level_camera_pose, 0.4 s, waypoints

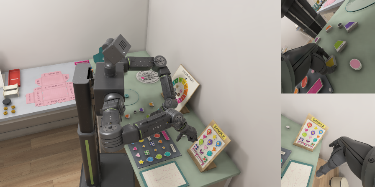R 280 961 816, 0 100 0, 100 0 8, 60, tips 13 -11 103, 13 88 104, 5 36 62, -9 33 56, -18 33 50. L 153 1252 1215, 0 100 0, 99 0 13, 18, tips 13 -18 105, 13 -59 106, 5 -36 62, -9 -34 56, -18 -33 50. Base. Camera 1265, 3 64 77, 100 -5 0
R570740454500600500600500508060t500500500i500500500m500500500r500500500l500500500 L538813554500600500599500513018t500500500i500500500m500500500r500500500l500500500 B500500500

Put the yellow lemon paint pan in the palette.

Ri500501500m501500501 L538813554500600500599500513001t501488498i502512497m500500497r500500497l501500498
